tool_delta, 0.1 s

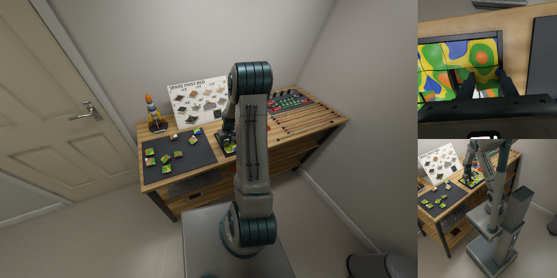R 106 680 553, 0 100 0, -94 0 -33, 44. Base. Camera 715, 0 75 66, 100 0 0

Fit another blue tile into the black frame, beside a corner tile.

R500500504500500500490 B500500500
